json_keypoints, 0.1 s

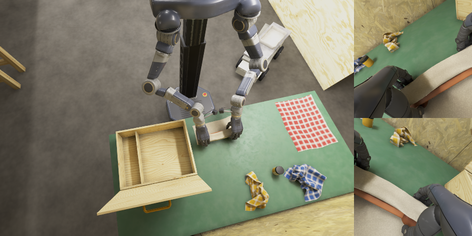R 554 -90 869, 3 14 -99, 100 -1 3, 50, tips 15 15 124, 21 80 125, 4 80 125, -13 78 122, -28 79 110. L 554 71 870, 3 -14 -99, -100 1 -3, 50, tips 15 -16 124, 21 -80 126, 4 -80 126, -12 -78 122, -27 -79 110. Base. Camera 859 -351 2060, -38 9 -92, 24 97 0
{"right": {"points": [549.3, -107.1, 988.2, 518.4, -90.3, 868.2, 588.6, -90.6, 870.6], "thumb": [15.2, 14.5, 124.2], "index": [20.7, 79.5, 125.0], "middle": [4.2, 79.9, 125.1], "ring": [-12.5, 78.2, 121.6], "little": [-27.9, 79.1, 109.6]}, "left": {"points": [550.5, 88.1, 988.6, 519.6, 71.4, 868.7, 589.2, 71.0, 871.0], "thumb": [15.3, -15.9, 124.4], "index": [21.0, -80.5, 125.6], "middle": [4.2, -80.4, 125.5], "ring": [-12.3, -77.7, 121.8], "little": [-27.4, -79.3, 109.5]}, "base": [0.0, 0.0, 0.000]}

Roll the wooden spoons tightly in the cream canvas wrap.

{"right": {"points": [550.3, -107.2, 987.9, 526.0, -90.4, 868.2, 583.1, -90.7, 870.1], "thumb": [15.7, 20.5, 123.2], "index": [20.6, 76.2, 125.1], "middle": [4.2, 77.4, 124.5], "ring": [-12.5, 77.3, 121.6], "little": [-27.9, 79.2, 109.6]}, "left": {"points": [551.4, 87.9, 987.9, 526.4, 71.1, 868.2, 584.1, 70.8, 870.1], "thumb": [15.3, -20.3, 123.3], "index": [21.0, -76.5, 125.0], "middle": [4.2, -77.9, 124.5], "ring": [-12.3, -77.2, 121.8], "little": [-27.4, -79.0, 109.5]}, "base": [-0.2, 0.0, 0.000]}
